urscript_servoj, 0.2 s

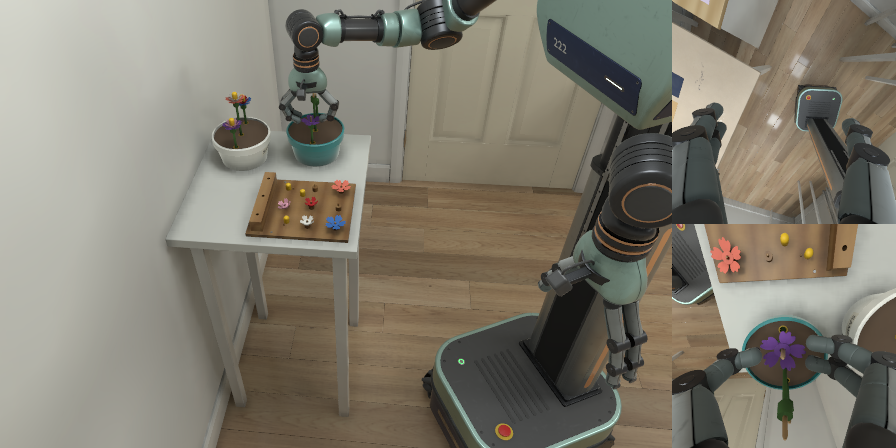R joints 12 42 87 41 -99 24, 463 -485 140, 0 0 -100, 90 -45 0, 43, tips 0 -31 129, 12 29 130, -12 29 130. L joints -14 119 130 -76 61 -50, 371 360 337, 0 0 -100, 0 -100 0, 126, tips 0 75 145, 12 -74 147, -12 -74 147. Torso joints 844. Base. Camera 794 662 931, -23 -68 -69, -94 34 -2
servoj([0.2035, 0.7338, 1.5148, 0.7241, -1.7353, 0.4232]) # right
rq_move(168) # right
set_thumb([0.000, -0.031, 0.129]) # right
set_index([0.012, 0.029, 0.130]) # right
set_middle([-0.012, 0.029, 0.130]) # right
servoj([-0.2402, 2.0841, 2.2680, -1.3236, 1.0596, -0.8752]) # left
rq_move(0) # left
set_thumb([0.000, 0.075, 0.145]) # left
set_index([0.012, -0.074, 0.147]) # left
set_middle([-0.012, -0.074, 0.147]) # left
set_torso([0.844])
set_base([0.000, 0.000, 0.0000])

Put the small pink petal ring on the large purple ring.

servoj([0.2135, 0.7543, 1.5445, 0.7473, -1.7682, 0.3944]) # right
rq_move(184) # right
set_thumb([0.000, -0.025, 0.128]) # right
set_index([0.012, 0.025, 0.130]) # right
set_middle([-0.012, 0.026, 0.130]) # right
set_base([0.000, 0.000, 0.0002])
